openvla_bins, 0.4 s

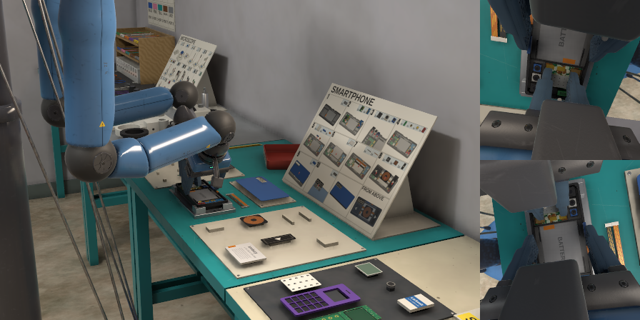R -97 64 1576, -23 62 75, 91 -14 39, 69. L -126 57 1622, 7 99 14, -91 12 -39, 23. Base. Camera 585, 0 -95 -31

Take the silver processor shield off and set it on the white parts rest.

128 128 128 128 128 128 190 128 123 127 128 128 128 0 128 128 128
